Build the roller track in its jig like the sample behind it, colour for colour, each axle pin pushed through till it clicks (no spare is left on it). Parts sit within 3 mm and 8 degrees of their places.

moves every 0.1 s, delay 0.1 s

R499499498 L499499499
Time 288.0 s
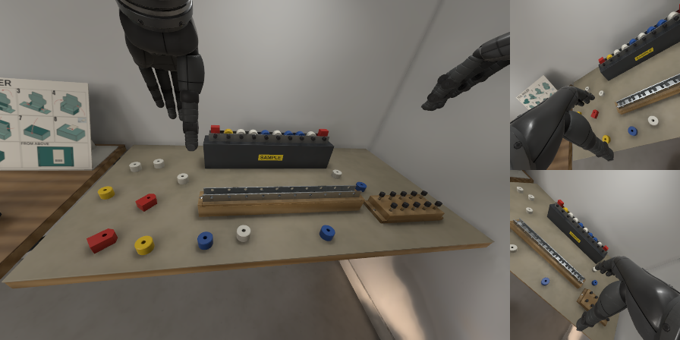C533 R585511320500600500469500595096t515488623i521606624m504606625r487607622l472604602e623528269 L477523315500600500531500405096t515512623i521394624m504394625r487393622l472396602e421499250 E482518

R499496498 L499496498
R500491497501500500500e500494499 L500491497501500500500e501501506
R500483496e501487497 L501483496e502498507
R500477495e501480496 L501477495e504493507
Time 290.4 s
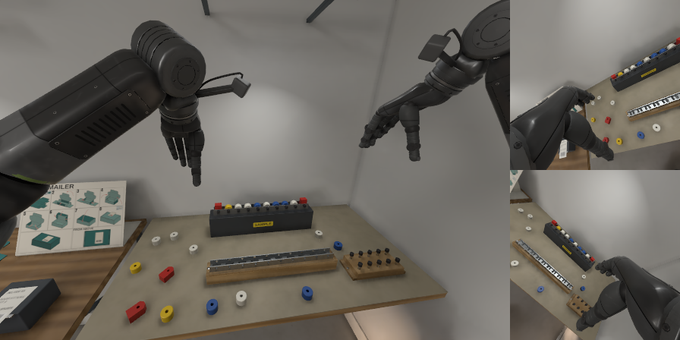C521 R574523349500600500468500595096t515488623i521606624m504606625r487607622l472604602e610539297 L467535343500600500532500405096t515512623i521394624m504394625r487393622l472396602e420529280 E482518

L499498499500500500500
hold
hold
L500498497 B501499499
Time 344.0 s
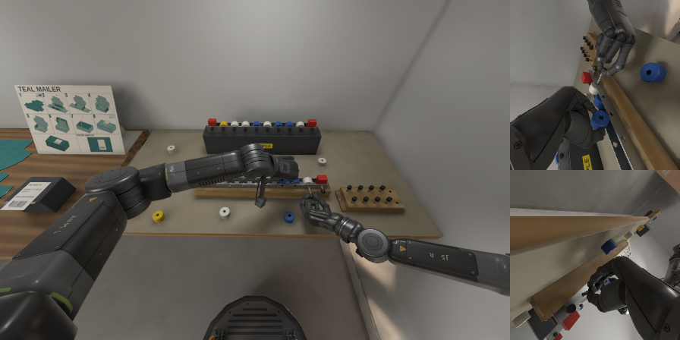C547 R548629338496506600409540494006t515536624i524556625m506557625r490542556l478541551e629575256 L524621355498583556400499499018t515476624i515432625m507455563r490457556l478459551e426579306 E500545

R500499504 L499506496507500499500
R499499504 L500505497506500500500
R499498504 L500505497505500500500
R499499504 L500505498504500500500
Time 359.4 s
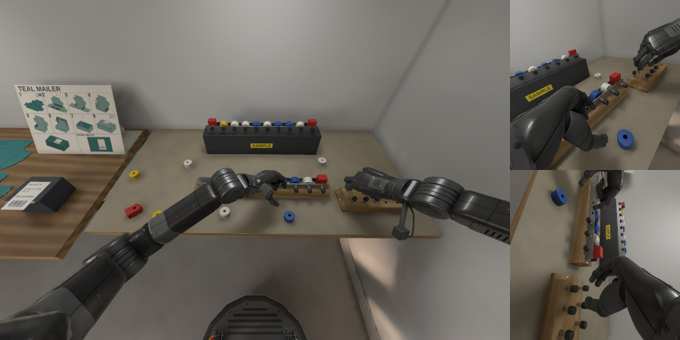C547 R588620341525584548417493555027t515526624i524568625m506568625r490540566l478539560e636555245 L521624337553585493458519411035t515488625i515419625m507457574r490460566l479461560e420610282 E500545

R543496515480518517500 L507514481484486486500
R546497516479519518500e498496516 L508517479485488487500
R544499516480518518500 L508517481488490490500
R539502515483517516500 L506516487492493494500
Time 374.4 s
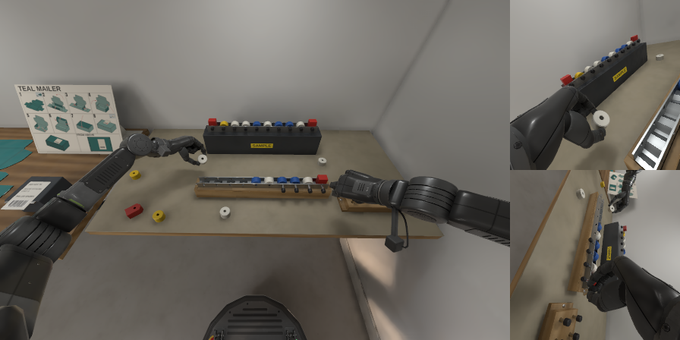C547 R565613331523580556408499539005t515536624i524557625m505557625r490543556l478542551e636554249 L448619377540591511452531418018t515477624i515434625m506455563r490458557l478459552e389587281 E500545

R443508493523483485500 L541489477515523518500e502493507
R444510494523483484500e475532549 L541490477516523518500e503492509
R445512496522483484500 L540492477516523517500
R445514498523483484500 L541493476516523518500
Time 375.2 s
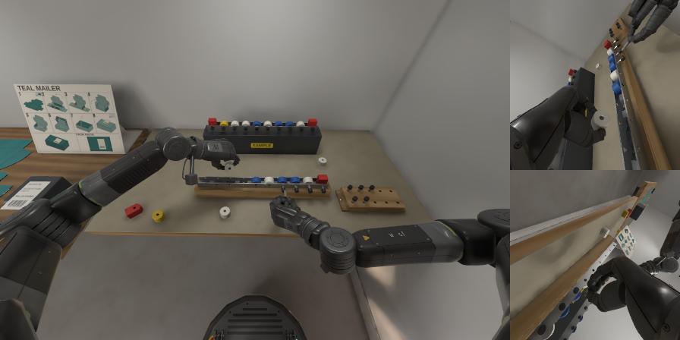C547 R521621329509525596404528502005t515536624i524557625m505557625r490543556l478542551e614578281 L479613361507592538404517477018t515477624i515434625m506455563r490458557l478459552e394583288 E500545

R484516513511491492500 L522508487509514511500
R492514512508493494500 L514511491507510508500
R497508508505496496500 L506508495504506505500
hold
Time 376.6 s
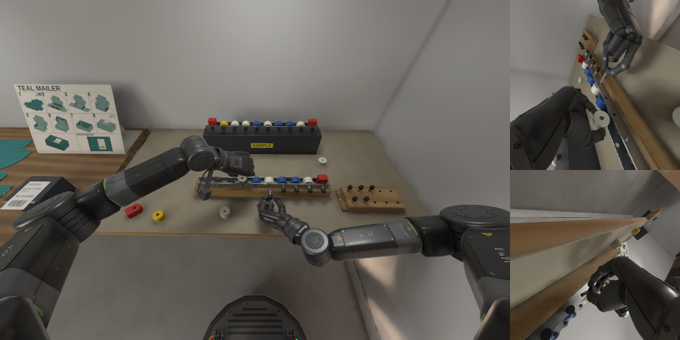C547 R513628337497506600409541495006t515536624i523557625m506557625r490543556l478542551e607583286 L489619356499587549400499499018t515477624i515434625m506455563r490458557l478459552e401584292 E500545

R500499505 L499505498506500500500
R500499504 L500505496507500500500
R500499504 L499505496508500500500
R500499504 L500506496507500500500
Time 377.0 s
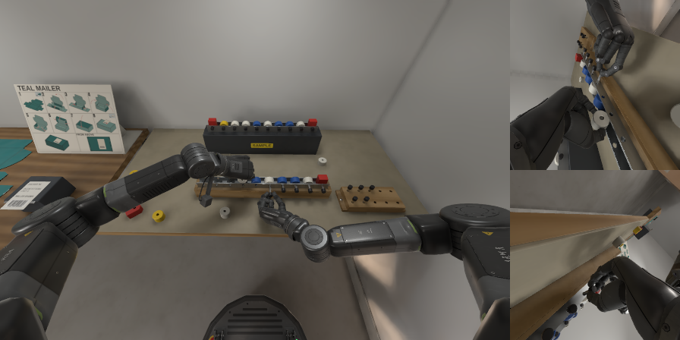C547 R513628339497506600409541495006t515536624i523557625m506557625r490543556l478542551e607583286 L489621355499583556400500499018t515477624i515434625m506455563r490458557l478459552e400586290 E500545

R500499504 L500506497506500500500
R500499504 L501506497505500500500
R500499504 L500505497504500500500
R500499504 L500505497503500500500
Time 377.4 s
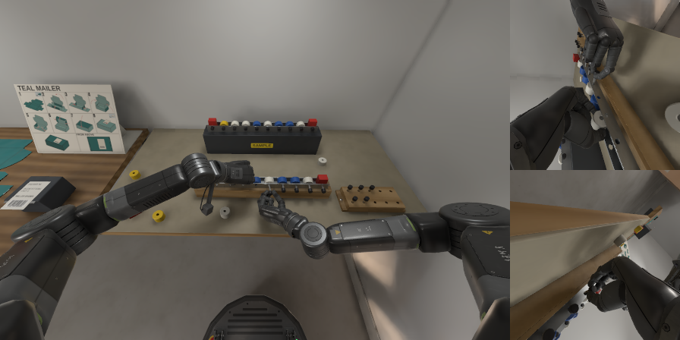C547 R513628341497506600409541494006t515536624i523557625m506557625r490543556l478542551e607582287 L489624355499578563400500499018t515477624i515434625m506455563r490458557l478459552e399589288 E500545

R500500504 L500504498502500500500
R500499505 L500502499
R501499506 L500500499
R501499507
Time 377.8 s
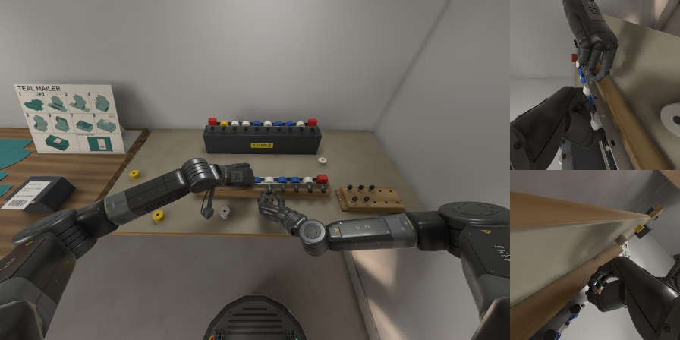C547 R513628343497506600409541494005t515536624i523557625m506557625r490543556l478542551e607582287 L489625355499577564400500499018t515477624i515434625m506455563r490458557l478459552e398590287 E500545

R501499507
hold
hold
hold
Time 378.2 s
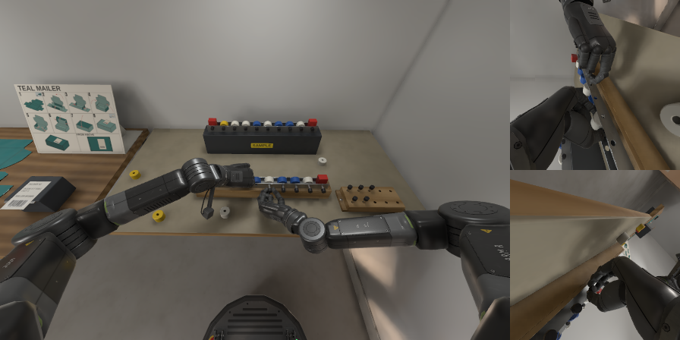C547 R513628344497506600409541494005t515536624i523557625m506557625r490543556l478542551e606582288 L489625354499577564400500499018t515477624i515434625m506455563r490458557l478459552e398590287 E500545

R501498500t500514495i499492497m500494497 Lt502483496i503515496r500499499l500500499
R501499499t500506498i500497499m500497499e500497501 L500500500t501493499i501506499
R500499498t500499500i500501500m500501500 Lt500501500i500499500r500501500l500500501
Lt500501500r500501501l500500501
R500499498t500498500i499501500m500501500 L500496499t500501500i500498500
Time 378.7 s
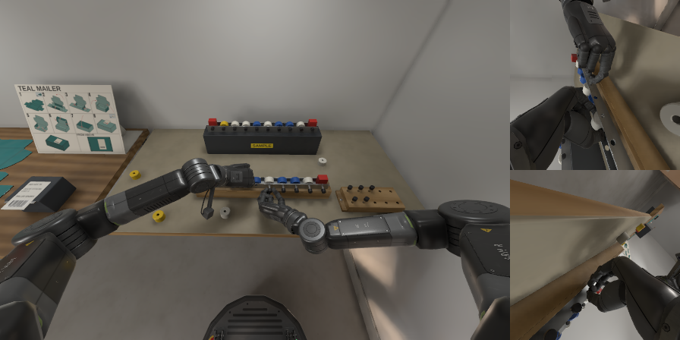C547 R513629344497506600409541495007t515535624i524558625m505558625r490543556l478542551e606582288 L489626355499577564400500499019t515478625i515433626m506455563r490458556l478459551e398591286 E500545

R500499496t500498500i499502500m500502500 L501491499t500501500i500497500
R500499492t500496500i500504500m500505500 L501485499t500504500i500495500m500500501
R500499487t500493500i500509500m500510500r500497503l500499501 L500481499500499499500t500509500i500489500m500501505r500500503l501501503
R500499483i500507500m501508500r500498506l501498505 L499482499497496496500t500507500i500490500m500500506r500501504
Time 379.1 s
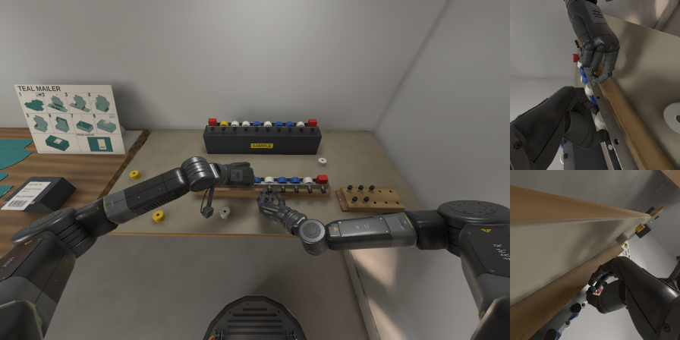C547 R513629343497506600409541495013t515532624i523561625m505561625r490543556l478542551e606582287 L489623354499577564400500499023t515481625i515429625m506455563r490458557l478459552e398590287 E500545

R501499481500501501500t500496500i500504500m501504500r500499505l500499504 L498486498493493493500i500493500m500500506l501502505
R503498479497503503500r500500503l500499503 L495488495489489489500m500500506r500502504
R507496479493506506500r500500502l500500502 L492489491486486486500m500501505l501501504
R518493481489510509500t500499500r500500502e513497488 L489492487483482483500r500501503l500500502
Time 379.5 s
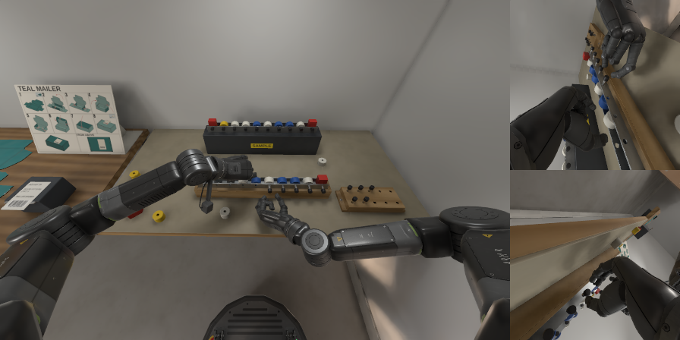C547 R514629336498508600408539495026t515527624i523568625m506568625r490540561l478540555e608584285 L488618354501582558401508490035t515488625i515419625m506456571r490460562l478461557e397589287 E500545

R530492484486513512500r500500502l501500502e522491482 L486496484481480481500r500500502
R542489491484516515500r500500502e530482476 L485501483480479480500l500500501
R549488498481518517500r500500502l500500502 L485504483480479480500r500499501
R553487504480519517500r500500502 L485507484480479480500r500499501
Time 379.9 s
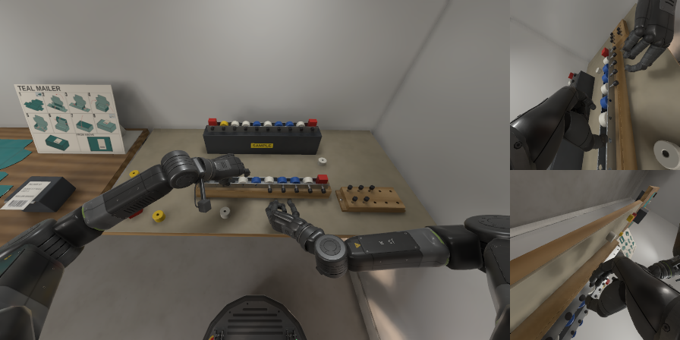C547 R525626330512526596403525505027t515526624i523568625m506568625r490540564l479540558e616580278 L483616347511592537412526461035t515488625i515419625m506457574r490461565l478461559e393592280 E500545

R555487508479519518500 L485509484479480479500
R555488512480519518500 L486510485479480479500
R556489514479520518500l501499501 L486511485479479479500
R556490516479520518500 L486513485480479480500e489508470
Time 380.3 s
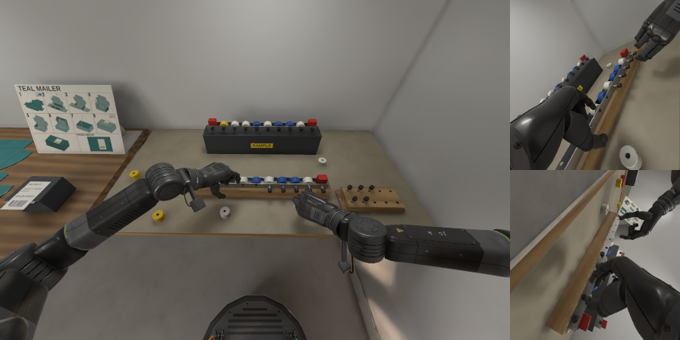C547 R547623332524556579404505526027t515526624i523568625m506568625r490540566l478540559e629568265 L478620340530594516436532430035t515488625i515419625m506457574r490460566l478461560e387597269 E500545

R555490517479520517500 L486515486480479480500
R555491518480519517500 L487516487480480481500
R553492517480518517500 L488517488481481481500
R552494518481518517500 L490516490483482483500
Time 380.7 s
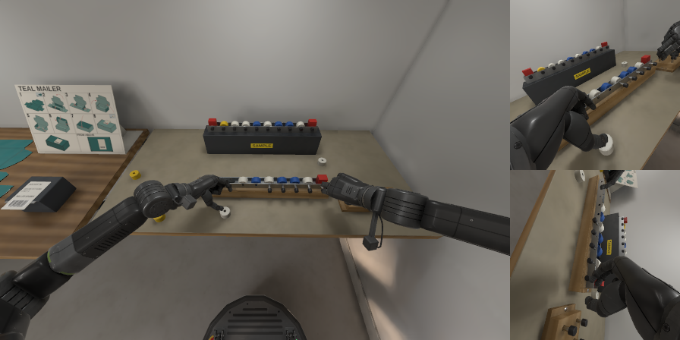C547 R569620338526581552414494551027t515526624i523568625m506568625r490540566l479539560e634557253 L474625334553585503467523408035t515488625i515419625m506457574r490460566l478461560e384600257 E500545

R550495518481518517500 L492516492484484485500
R550497519481518517500 L494515495486486487500
R548499519481517516500 L496513497489489489500
R543502517483515515500e497498513 L498509499493493493500
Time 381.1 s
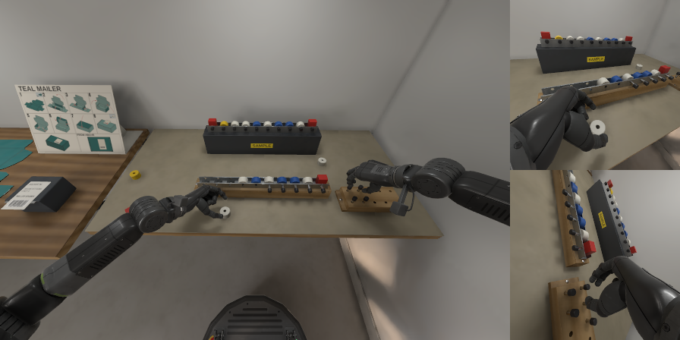C547 R590619344515596524431492572027t515526624i523568625m506568625r490540566l479539560e635554250 L471631331570572499492506400035t515488625i515419625m506457574r490460566l478461560e384604248 E500545

R536505514485513513500e496498515
R527507511489511510500 L499501500499499499500
R518510508491508507500
R509509504494505504500
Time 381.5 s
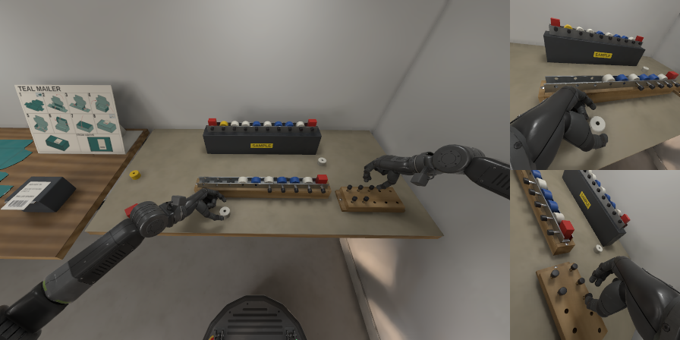C547 R604621349499600503447497585027t515526624i523568625m506568625r490540566l479539560e634553256 L471633331574567499499500400035t515488625i515419625m506457574r490460566l478461560e385606245 E500545

R503504501
R500500500500501500500
hold
hold
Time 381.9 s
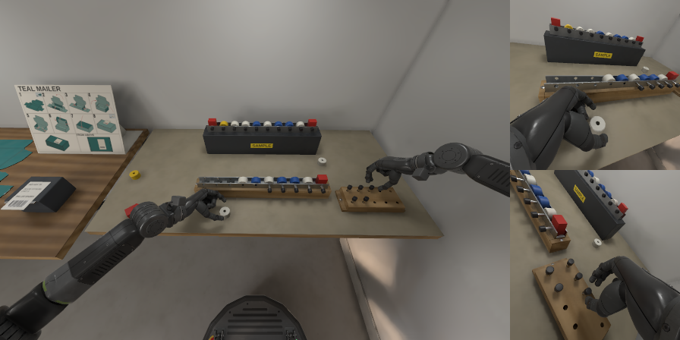C547 R607624350495600497451500587027t515526624i523568625m506568625r490540566l479539560e633554258 L471634331574567499499500400035t515488625i515419625m506457574r490460566l478461560e385606245 E500545

R498505499t500502500i501497500m500497500 L499505500t500497500i500503500
R498511500t500504500i501496500m500495500 L499511500t500495500i500505500
R498513500i500495500m500495500 L499515500i500505500
R499509500t500504500i500495500m500495500 L499513500501500500500t500496500i500505500
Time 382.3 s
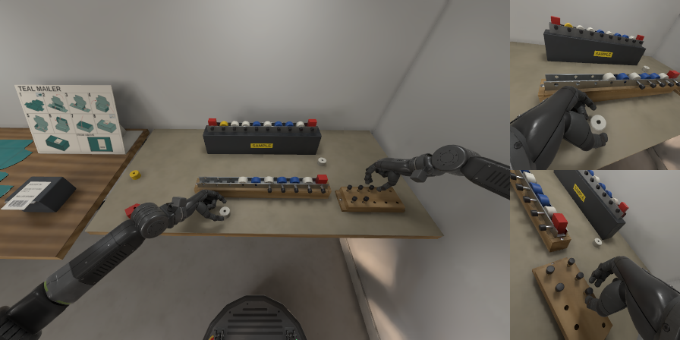C547 R606626350495600498451500587023t515528624i524565625m506565625r490540566l479539560e633555259 L471636331574567499499500400031t515485625i515422625m506457574r490460566l478461560e385606245 E500545

R499504500t500503500i500495500m500495500 L499510500t500496500i500505500
R499501500t500503500i500495500m500495500 L500505499t500496500i500505500
Rt500503500i500495500m500495500 Lt500496500i500505500
Rt500503500i500496500 L499500500t500496500i500506500
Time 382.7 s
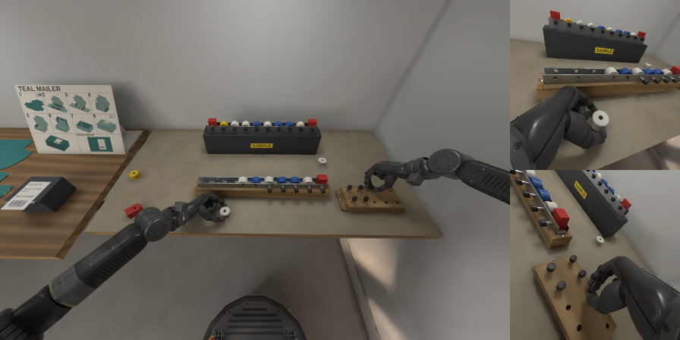C547 R606629350496600498451500587012t515532624i524559625m506559625r490540566l479539560e632556259 L471640331574567500499501400023t515481625i515428626m506457574r490460566l478461560e386607244 E500545

Rt500501500i500499500m500499500 Lt500495500i500506500
Rt501507498i499497499m500497498r500500499l500501499 Lt500499500i500502500
R499495500t501514495i498494497m499494496r500500497l500500497 L499497500t500492498i501508498m500500499r500500499l501500499
R499490500t502518494i498492497m499492496l501500497 L499493500t501485496i502514496m500500497r500500497l501500497
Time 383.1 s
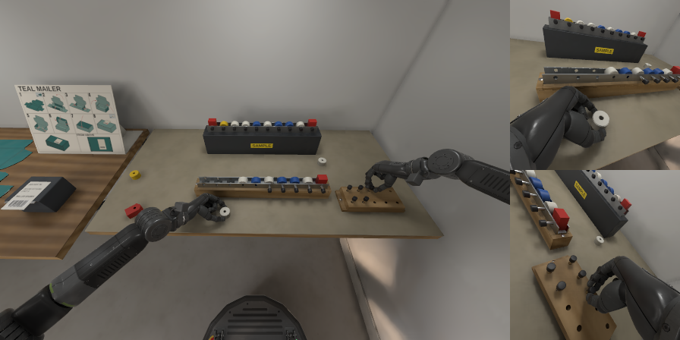C547 R606629351496600498451500587009t515533624i524557626m507557626r490540566l479539560e632556259 L471640331574567500499501400019t515478625i515431626m506457574r490460566l478461560e386607244 E500545

R499484500t501516494r500500497l501500497 L499488500t502480495i503518494m500500497
R499480499t501516495i498491497m500492497r500500497l501501497 L500484499m500500497r500500497l501500497
R500476500r500500497 L500484500503503503500t502480495i503519494m500500497r500500497l501499497
R499474499r500500497l500500498 L500486501506508506500i502518495m500500497
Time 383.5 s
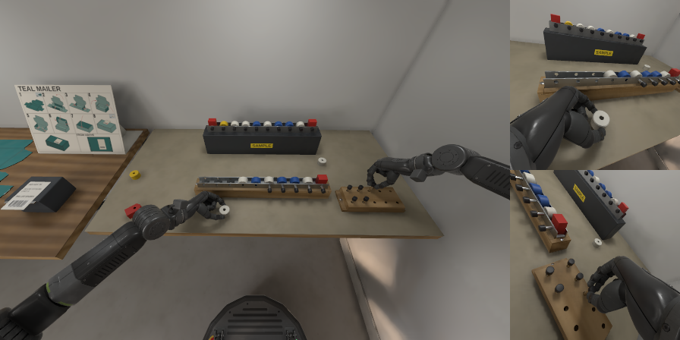C547 R606624351496600498451500587006t515535623i524557625m506556625r490540562l479539556e633554258 L471636331574567500499501400017t515477624i516433625m507457571r490460563l479461557e385607245 E500545

R494473498503497497500r500500497l500500498 L501486503510512510500m500500497r500500497l500500498
R487474496507493494500 L502484506513516513500m500500497l500500498
R474476491511489490500 L503482508516519515500m500500497r500499497l500500498
R462480487514487488500r500501498l500501499 L503480511517521517500
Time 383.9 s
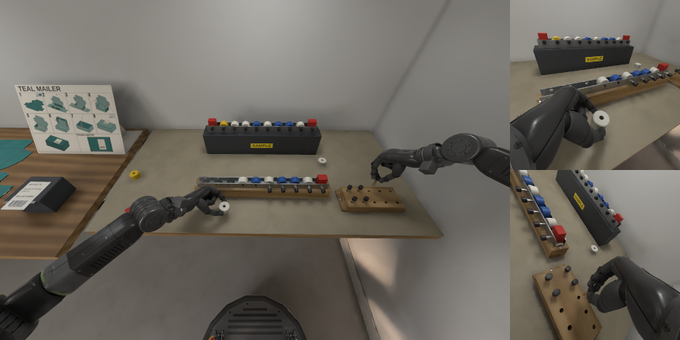C547 R604614350499600502447498585006t515535624i523557625m506556625r490540558l479540553e634552255 L471631332565576498484512402017t515476624i515433625m507457567r490460559l479461554e383602250 E500545

R451485484516485486500 L504480512518522518500m500499498l500499499
R444490483517484485500 L505481514519522518500
R441496482518483484500r499501499l500501499 L505483514519522518500m500499498r499499499l500499499
R440499482518483484500e498501509 L505484515518522518500
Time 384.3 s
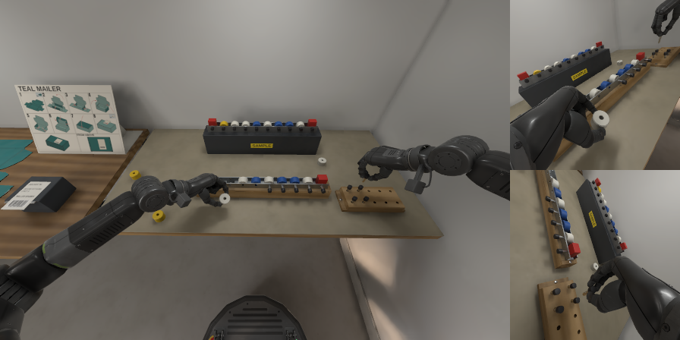C547 R588607345515596524431493572006t515535624i523557625m506556625r491541557l479541552e635552250 L472624337545589502452526417017t515476624i515433625m507456564r490459557l479460552e382596262 E500545

R440502482518483484500e496501517 L505485516518523518500
R441504483519482485500t500516494r500502499 L505485516519523518500r500498499l500499499
R442507484519482485500 L505487516519523518500
R442508485519483484500 L506489516519522518500
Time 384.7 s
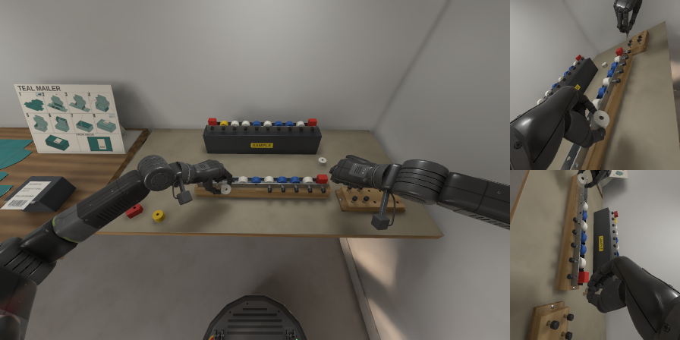C547 R565608339526582551415494552006t515535624i523557625m506556625r490542556l478542551e634552256 L474618343524596515423528443017t515476624i515433625m507455562r490458556l478459551e385590272 E500545

R443509486519483484500 L506491517519522518500
R443510487519483484500 L505493518519522518500
R443512487519482485500 L504498516517520517500
R443514488519483485500e462531544 L503503513515518515500
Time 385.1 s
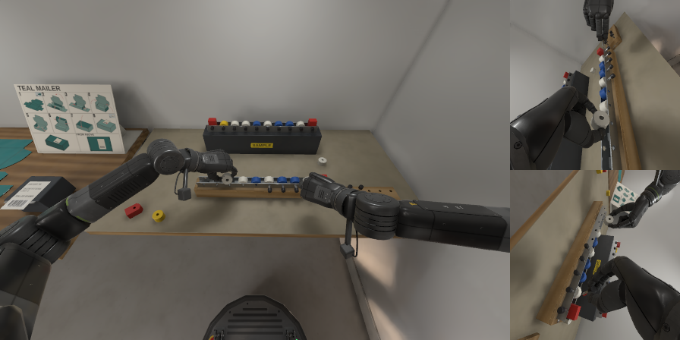C547 R542611334526560576405504530006t515535624i523557625m506556625r490543556l478542551e626561272 L475615351508593535404517477017t515476624i515433625m507455562r490457556l478458551e390586281 E500545

R444516490519483484500 L502506508512514512500
R445517493519483484500 L501507503509511509500
R449520496517483485500 L500505500505506505500
R454521499516485486500e459521525
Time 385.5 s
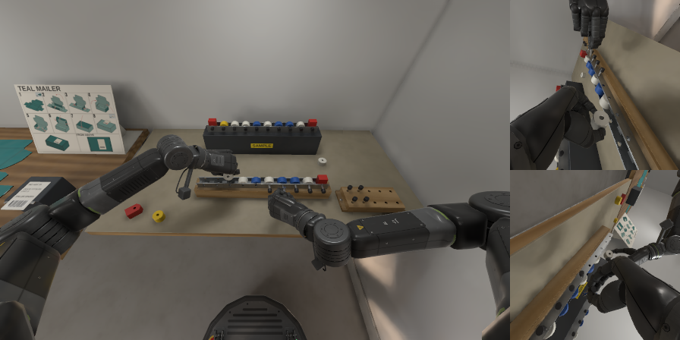C547 R519617331516533593402519510006t515535624i523557625m506556625r490543556l478542551e610574288 L476617355501587550400502498017t515476624i515433625m507455562r490457556l478458551e393585285 E500545

R463521504514487488500
R472520508512488490500
R483518510509491492500
R492514510507493494500
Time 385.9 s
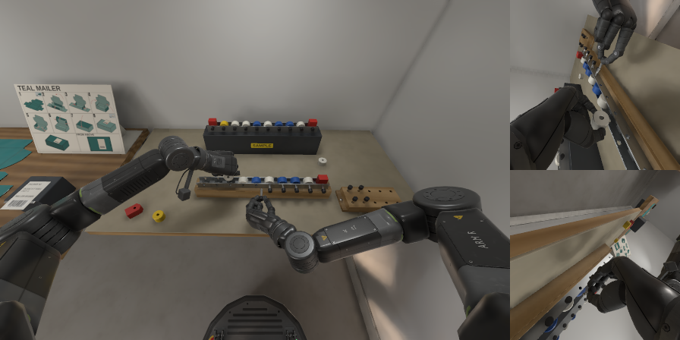C547 R503624333502512599406535498006t515535624i523557625m506556625r490543556l478542551e597581295 L476618355500586551400500501017t515476624i515433625m507455562r490457556l478458551e393585285 E500545

R497507507
hold
hold
R501499499500500500500
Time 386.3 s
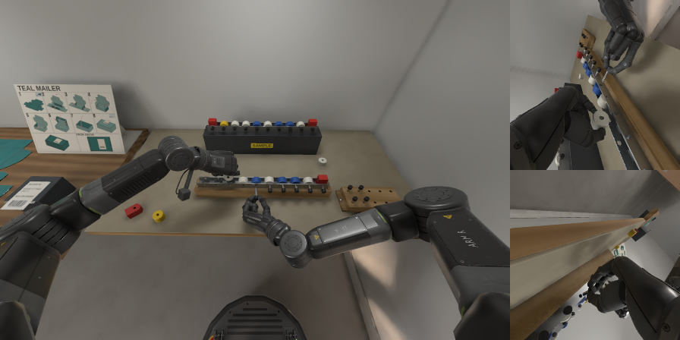C547 R501628336496506600409540494006t515535624i523557625m506556625r490543556l478542551e594582296 L476618355500586551400500501017t515476624i515433625m507455562r490457556l478458551e393585285 E500545

hold
L501500499
R502500501 L503502499499499500500
R502500503 L503504499498499500500
R501499504 L502504500499499500500
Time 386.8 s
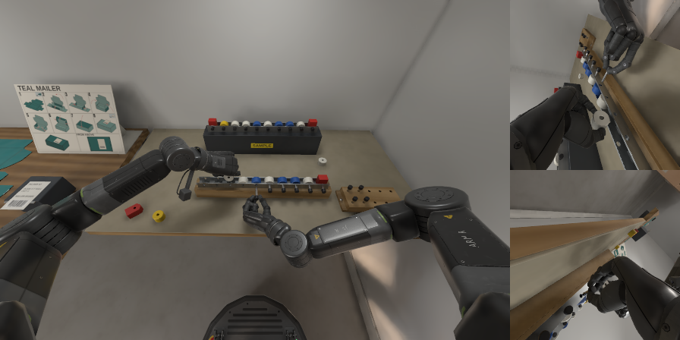C547 R501628336496506600409540494006t515535624i523557625m506556625r490543556l478542551e595582296 L477618355500586550400500500017t515476624i515433625m507455562r490457556l478458551e393585285 E500545

R500498505 L501504500502500500500
R500499505 L500505499505500500500
R500499505 L499505497507500500500
R500499504 L500506496507500500500
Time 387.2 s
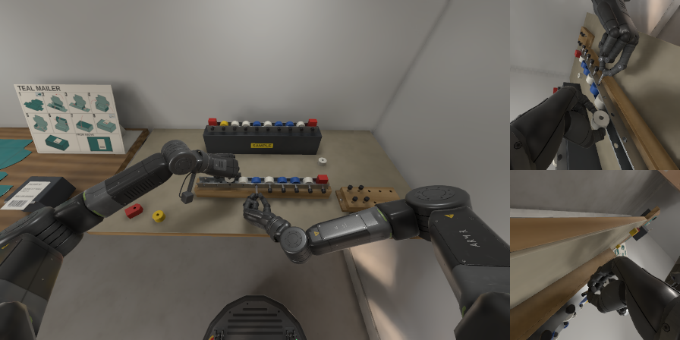C547 R501628338496506600409540494006t515535624i523557625m506556625r490543556l478542551e595582296 L477621356500585553400500500017t515476624i515433625m507455562r490457556l478458551e394586285 E500545

R500499504 L500506496507500500500
R501499504 L501506497507500500500
R501499504 L500505497506500500500
R501499504 L500505497505500500500
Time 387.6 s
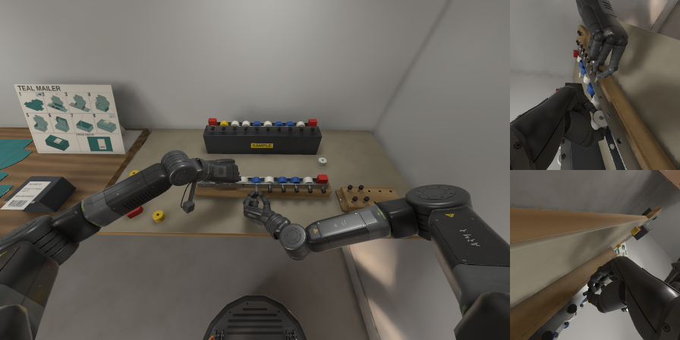C547 R501628340496506600409540494006t515535624i523557625m506556625r490543556l478542551e595581297 L477623355500579561400500499017t515476624i515433625m507455562r490457556l478458551e392589281 E500545

R500499504e498496503 L500505498504500500500
R500499504 L501506498
R501499504 L501504498502500500500
R501499504 Lt500481495i503519494
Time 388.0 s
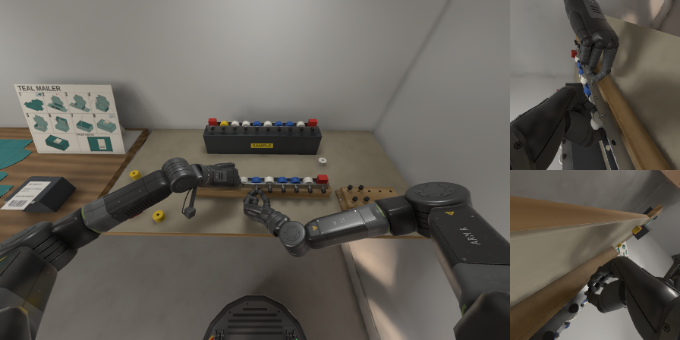C547 R501628342496506600409540494006t515535624i523557625m506556625r490543556l478542551e594580297 L477626355500576564400500500017t515476624i515433625m507455562r490457556l478458551e391591279 E500545

R501499506
R501499507
R501499507
hold
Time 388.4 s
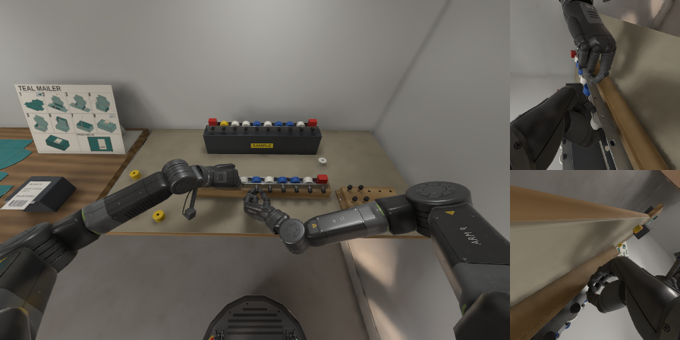C547 R501629344496506600409540494006t515535624i523557625m506556625r490543556l478542551e594580298 L477626355500576565400500499017t514477624i515433625m507455562r490457556l478458551e391591279 E500545

hold
hold
hold
hold
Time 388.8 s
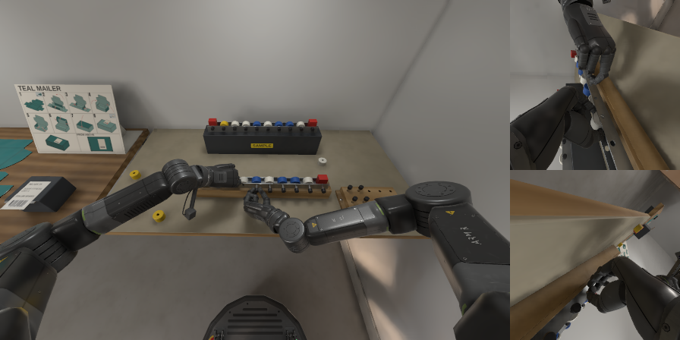C547 R501629344496506600409540494006t515535624i523556625m506556625r490543556l478542551e594580298 L477626355500576565400500500017t514477624i515433625m507455562r490457556l478458551e391591279 E500545

Rt500515495m499491496 L501500500
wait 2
R501499500t500510496i499494497m500494497 L501501500t501486497i502513497
R501499498t500503499i500498499m500498499 Lt501496499i501504499
R501499498t500499500i500501500m500501500 Lt500501500i500499500
R501499498t500499500i500502500m500501500 Lt500501500i500498500
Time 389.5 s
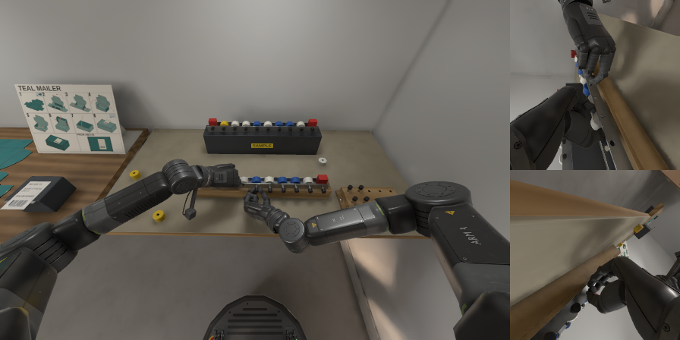C547 R501628344496506600409540494007t515534624i524557625m506556625r490543556l478542551e594580298 L477626355500576565400501500018t514478624i515433625m507455562r490457556l478458551e392592279 E500545

R501499497t500499500i500502500m500502500 L501496499t500501500i500497500
R501499496t500498500i500502500m500502500 L502492499t500501500i500496500
R501499492t500494500i500507500m500508500r500499502l500499501 L502486500t500505500i500491500m500501502r500501502l500501501
R501499488t500493500i500509500m500511499r500498504l500498504 L500481500499500500500t500509500i500487500m500501506r500502504l500502504
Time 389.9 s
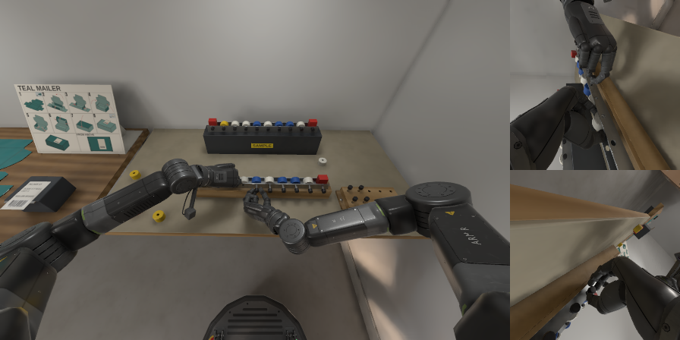C547 R501628343497506600409540494012t515533624i524559625m506559626r490543556l478542551e594580297 L477625354500576565400501500022t514480624i515431625m507455562r490457556l478458551e391591279 E500545

R500499483t500495500i500507500m500507499l500499503 L494481498495499499500t500507500i500490500m500501508r500503505l501503504
R501499481500501500500i500503500m500503500r500499506l501499505 L486486495490498498500t501503500m500501507r500501506l501501505
R505498480496503502500e503502497 L477491492484497498500i500499500m500500505r500500504
R512495481493506505500l501499504 L468495489478496497500m500499503r500499503l501500503
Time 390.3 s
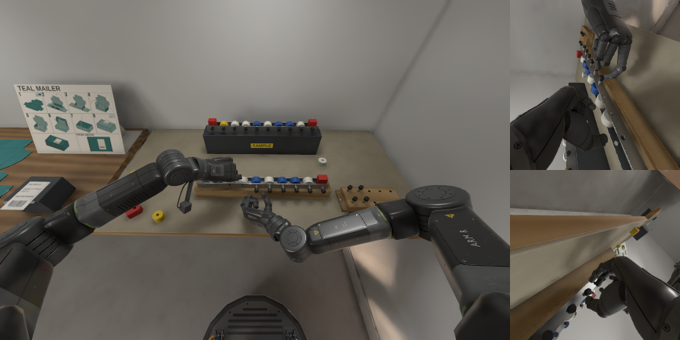C547 R501628338497506600409540495027t515526624i524568625m506568625r490541561l478540555e595582296 L475619354500580560400502498035t514488625i515419625m507457571r490460561l478461555e390587280 E500545

R522492485489509509500r500500502l500500502 L462499486474495496500r500500502l500500502
R533491489486512511500r500500502l500500502 L456502485470495495500m500500501l500500502
R543489493482514513500e537484479 L454504484468495495500r500501501
R549488496480515514500r500499501e541477474 L454506485468494494500r500501501
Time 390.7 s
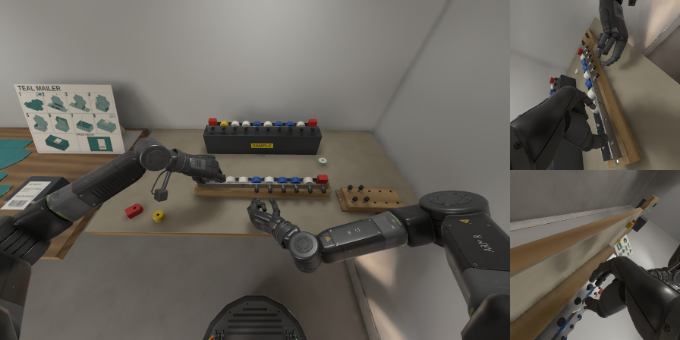C547 R510627332507520598405530500027t514526624i524568625m506568625r490541565l478539559e602581292 L461619348502595530401505491035t515488625i515418625m507456574r490459565l478461559e384582277 E500545

R553488499479517515500e543472469 L455508484468494494500
R556488501479517516500r500500501e543469462 L454510484468495495500
R557488503478518516500e540466460 L453511484468495495500
R556489505478518516500e535467458 L454513485468495495500
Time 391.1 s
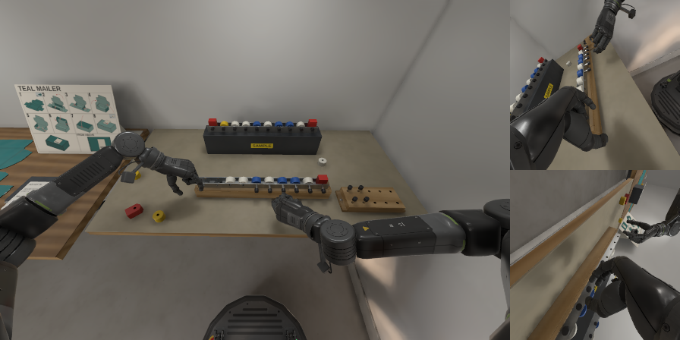C547 R531624331520550585402513515027t515526624i524568625m506568625r490540566l479539560e619571280 L442623340510599487402507481035t515488625i515418625m507457574r490460566l478461559e381579275 E500545

R556489506478518516500e529468457 L456515485469495495500
R557490507478517516500 L459516486471495496500
R556492507478517515500 L465515488475496497500
R553493507479516515500 L473513490480497497500
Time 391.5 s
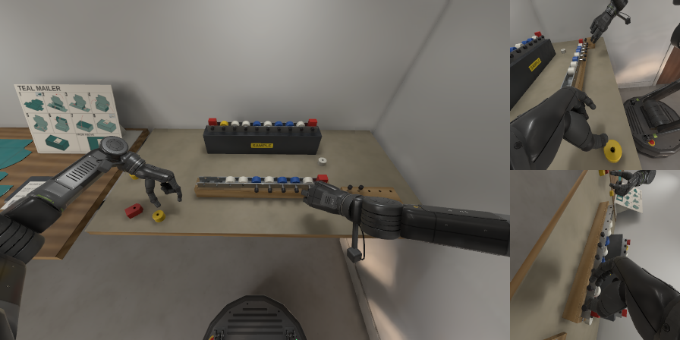C547 R553621332523577560407500537027t515526624i524568625m506568625r490540566l479539560e631557263 L425628333519584449404504471035t515488625i515418625m507457574r490460566l478461559e384580278 E500545

R553494507480516515500 L481512493484498498500
R553495508480516515500 L486511495488498499500
R552497508480516514500 L492508497493499499500
R550499508480515514500 L497504498497500500500
